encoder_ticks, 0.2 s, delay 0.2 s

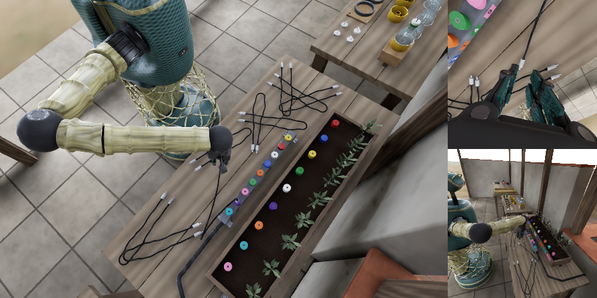R joints 136 54 40 113 -63 -75 -77, 643 -324 119, -11 6 -99, -87 -48 7, 26. Torso joints 522. Camera 931 -605 1100, -28 30 -91, 81 59 -5
3599,2668,2501,3331,1336,1197,1173,26,522

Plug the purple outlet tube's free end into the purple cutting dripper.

3581,2676,2465,3368,1219,1277,1259,26,522
